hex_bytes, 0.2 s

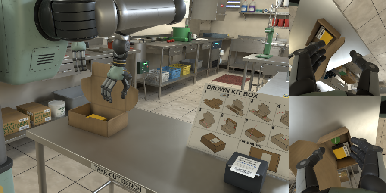R -117 360 1142, -9 100 1, -75 -6 -66, 69, tips 0 -44 145, 23 42 147, 0 43 147, -23 41 146. L -325 281 1372, 15 97 -17, -11 19 98, 65, tips 0 42 145, 23 -41 147, 0 -40 147, -23 -40 147. Base. Camera 546, 1 30 96, 100 -5 0

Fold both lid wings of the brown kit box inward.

8BD6A15F579276A9E27468008008008008008008008008008008008007FF7F57FC8008008007B6800800800800800800800800800800800800800800800
